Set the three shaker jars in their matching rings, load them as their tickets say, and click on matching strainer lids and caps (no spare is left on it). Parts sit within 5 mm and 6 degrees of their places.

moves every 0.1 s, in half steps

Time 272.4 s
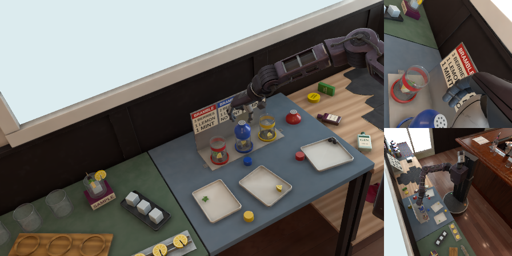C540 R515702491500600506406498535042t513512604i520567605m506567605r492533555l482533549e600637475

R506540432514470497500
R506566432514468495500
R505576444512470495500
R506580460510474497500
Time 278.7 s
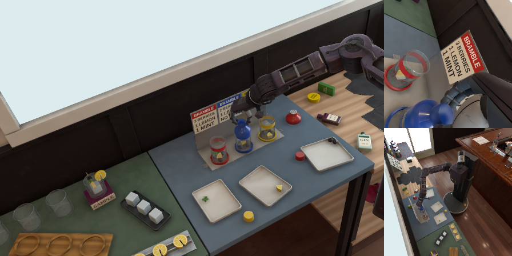C540 R515708496507598516408499540025t512520604i520559605m505558605r491535547l482535542e597641475

R500512498
R500514498
R500518498
R500522498
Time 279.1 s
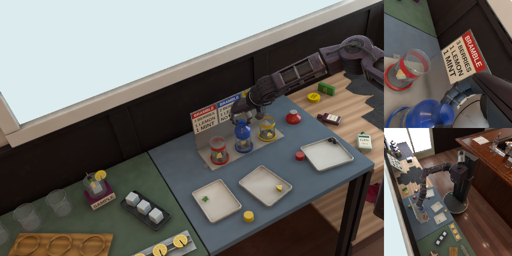C540 R515709496506598517408499540025t511520604i520558605m505558605r491535547l482535542e597642475

R500522498
Rt503513497r500501499
R502518498
hold
hold
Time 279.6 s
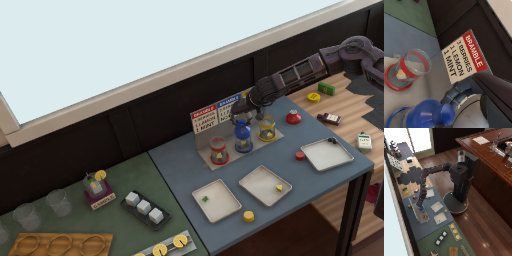C540 R515709496506598517409498540025t511520604i520558605m505558605r492536547l482535542e597642475

R502508498498500498500t502509498i500496499m500496499
R502500498t501502500i500499500m500499500
R500500498t500498500i500501500m500501500
Rt500496500i500503500m500503500
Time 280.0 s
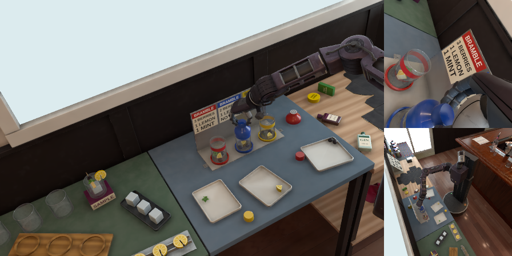C540 R515709496506598516409499540027t511519604i520559605m505559605r492536547l482535542e597642475

Rt500494500i500507500m500507500r500500501l500500501
Rt501494500i500507500m500508500r500498503l501498502
R500498498m500505500r500499504l500499503
Rl500499505
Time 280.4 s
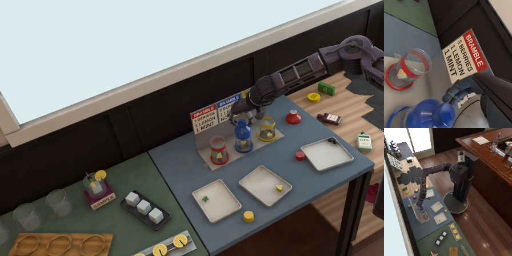C540 R515709496507598516408499540040t512513604i520566605m505566605r492534549l482534544e597642475

Rt501499500r500500505l500499504
Rl500500503
Rr500499504
Rr500500502l500500501
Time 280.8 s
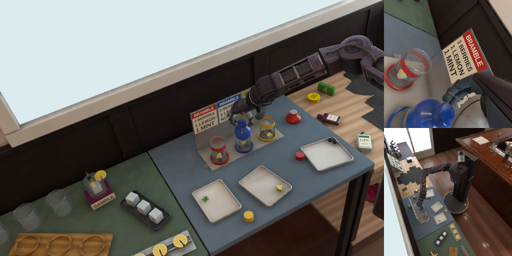C540 R515709496506598516408499540042t513512604i520567605m505567605r492534555l482533549e597642475

R500498498
hold
Rl501500501
R500494498t500501500
R500476498t500505500i500498500m500498500
R502456498t500502500e508468498
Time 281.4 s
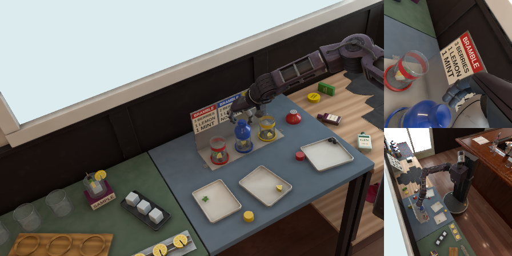C540 R515706496506599516408499540039t513514604i520566605m505566605r492534555l482533550e597641475

R514438505t500505500i500497500m500498500
R529432514t500499500i500499500
R556452533
R579480547
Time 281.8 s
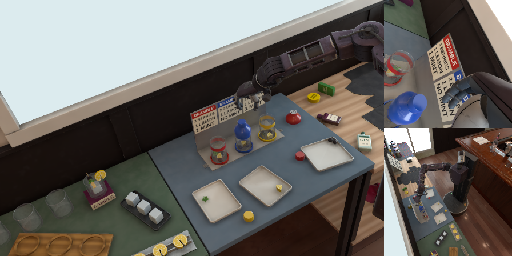C540 R522695500506598516408499540037t513515604i520564605m505564605r492534555l482533550e605633476

R589502555
R589512555498504500500
R587518553496516502500
R585524551492528504500
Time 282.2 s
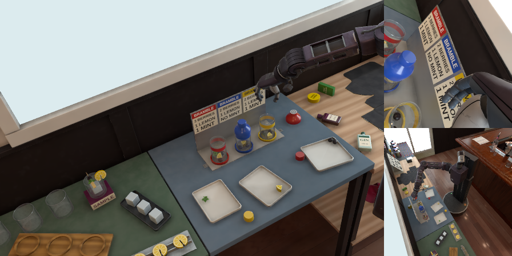C540 R543698513506599514412499547038t513514604i520564605m505564605r492534555l482533550e622635480

R579530549490534507500
R577536547490534507500e550516503
R575544546490534507500
R569550542490534507500
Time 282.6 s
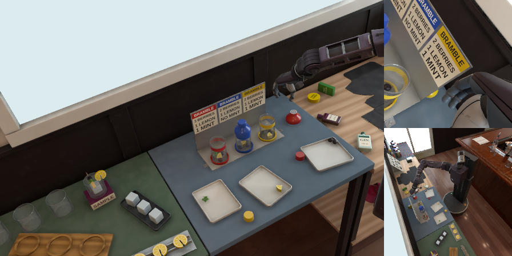C540 R559707522503600505426499568038t513514604i520564605m505564605r492534555l482533550e633639481

R560562536490532507500
R548568529492528504500
R529562518496516502500
R514550507
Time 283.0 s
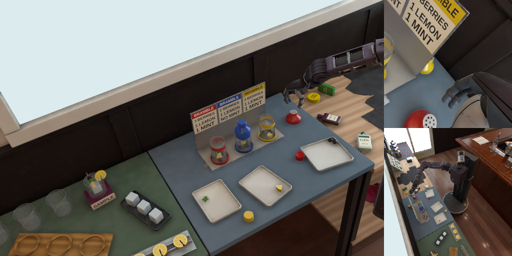C540 R568720528500600500438500578038t512514604i520564605m505564605r492534555l482533550e636646481

R504528500
hold
hold
R500498498
R500502498
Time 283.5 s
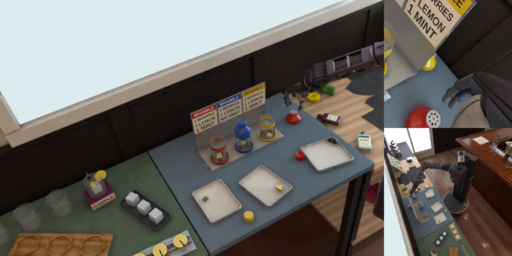C540 R568722528500600500438500578038t512514604i520564605m505564605r492534555l482533550e636648481

R498518498
R496534498
R498538498
R500530498
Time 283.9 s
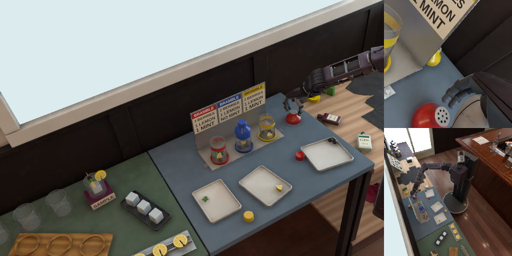C540 R568729528500600500438500578038t513514604i520564605m505564605r492534555l482533550e634652481

R500516498
hold
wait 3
Rt500505500i500495500m500496500
hold
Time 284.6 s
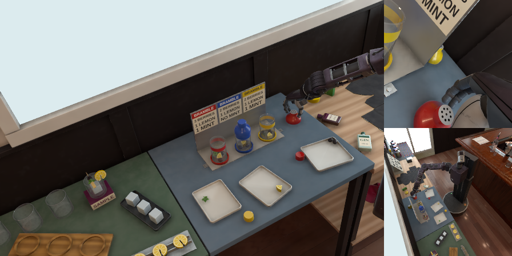C540 R568731528500600500438500578036t513515604i520563605m505564605r492534555l482533550e633653481

Ri500495500m500496500
Rt500504500i500495500m500496500
Rt500504500i500495500m500496500
Ri500495500m500496500
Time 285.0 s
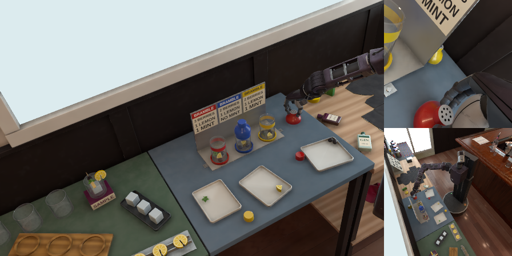C540 R568731528500600500438500578025t513520604i520557605m505558605r492534555l482533550e633653481

Rt500504500i500495500m500496500
Rt500499500i500500499m500496501
Rt500502499i500498499m500501500
Rt501508498i499496499m500499499r500500499
Rt501510498m500499499r500500497l500500498
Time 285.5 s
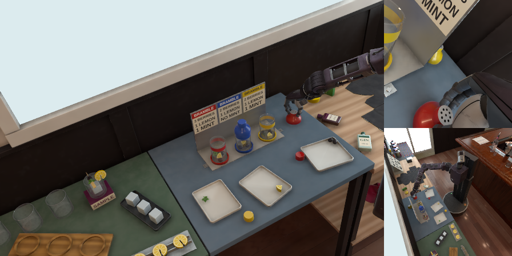C540 R568730528500600500438500578023t512520604i520555605m505556605r492534555l482533550e633653481

Rt501510498i499495499m500497499
Rt501510498i499494499m500496499
Rr500500498l501500498
Rr500500498
R500494498t501511497i499494498r500500498l500500498
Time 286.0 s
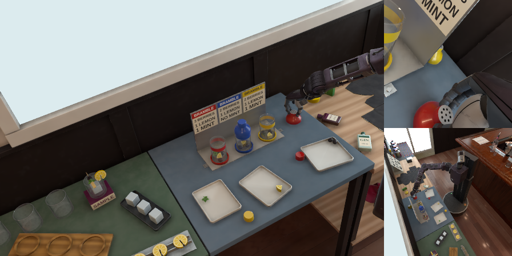C540 R568730528500600500438500578021t513521604i520555606m505556605r492534552l483533547e633653481

R500476498500502500500m500496498r500500498l500500498
R498452496r500500498e518486499
R494424492t501511498i499493498r500500498l500501498
R485406489r500501498
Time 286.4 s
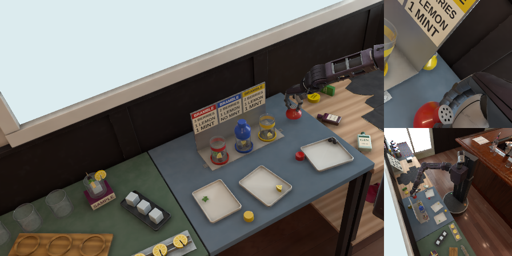C540 R567722528500600500439500579021t513522604i520555605m505556605r492534549l482534545e636650481

R464404476t501512498m500495499
R444412463t501513497i499492498l500501499
R425426454r499501499
R417438449
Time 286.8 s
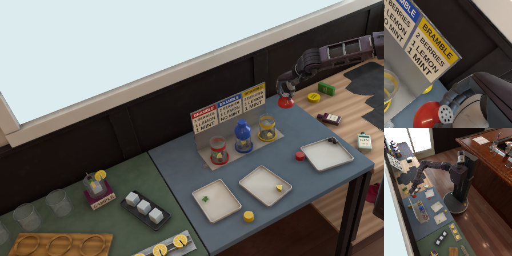C540 R556703522500600500439500579021t512522605i520555606m505555605r492535548l482535543e632641481

R411452445
R408460443e427470490
R406466442
R406472442
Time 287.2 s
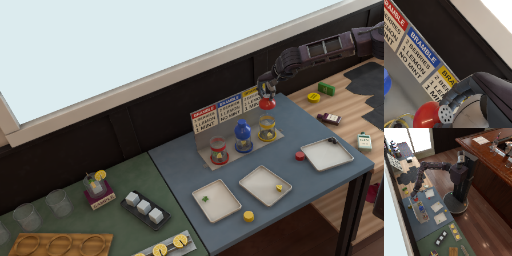C540 R537695511500600500438500579021t512522605i520555606m505555605r491535547l482535543e617636480

R404478442
R404484442
R402490440
R402498438
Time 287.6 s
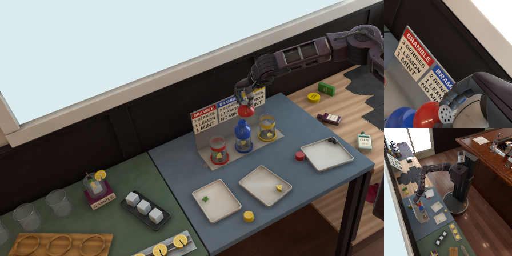C540 R517691499500600500439501579021t512522605i520555606m506555605r491535547l482535543e598635474

R402504438
R404512442
R417530449
R431546456
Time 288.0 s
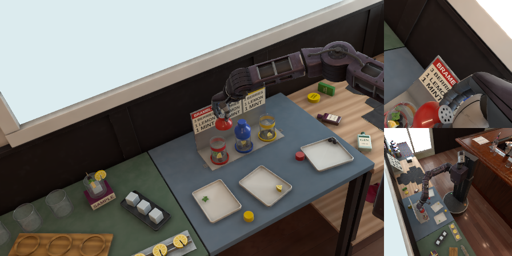C540 R499693489501600500438501579021t512522605i520555606m506555605r491535547l482535543e579640463

R460552474
R485548491
R500528500
hold
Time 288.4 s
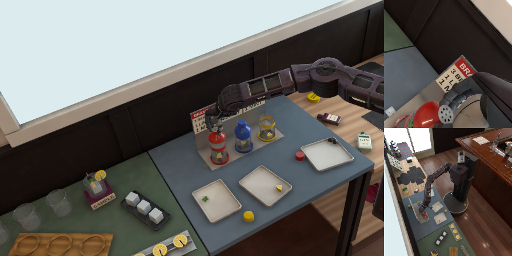C540 R492704485500600500439500579021t512522605i520555606m506555605r491535547l482535543e573647459

R502498498t503513497r500501499
hold
R502500498
R502504498504500502500
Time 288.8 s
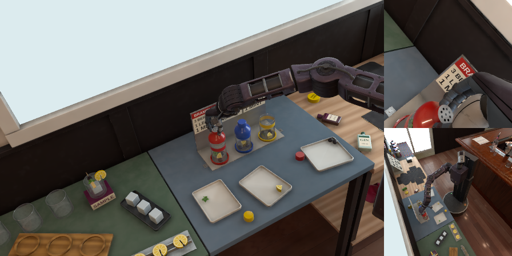C540 R492704485500600500438500579021t513522605i520555606m505555605r491536547l482535543e573647459

R500508496506500504500
R500510496
R500510498
R502510498
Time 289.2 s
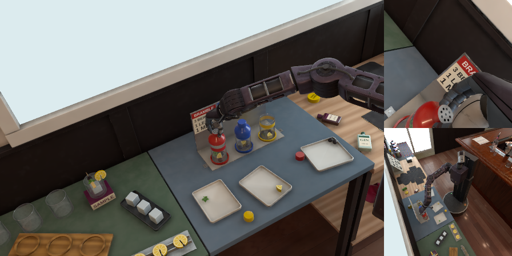C540 R492706485499600503439497579021t513522605i520555606m505555605r491536547l482535543e573647459

R502510498
R500510498t501513497m499495498
R500512498
R500510498502500500500
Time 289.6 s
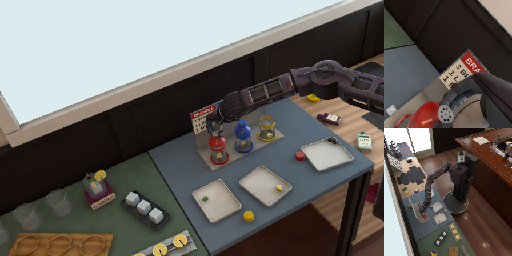C540 R492709485499600502438497579021t513522605i520555606m505555605r491536547l482535543e573649459

R500510498
R502512498
R502516498
R500520498
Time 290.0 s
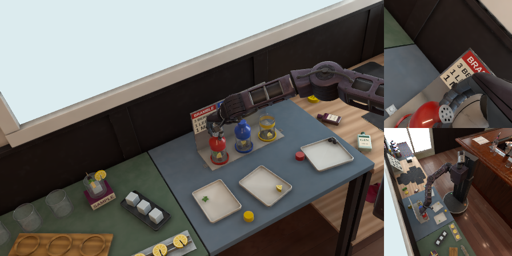C540 R492710485498600504438496579020t513522605i520555606m505555604r491536547l482535543e573650459

R500524498
R500528498t500513496
R500532498
R502538498
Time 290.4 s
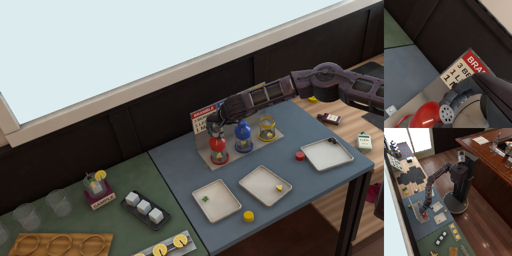C540 R492710485497600504439495579021t513521604i520554605m504555604r491536547l482535543e572650459

R502540498t500507499i499496499m501498501r500500501
Rr500499502l500499501
R494506502500500500500
Rr500499502l501499502
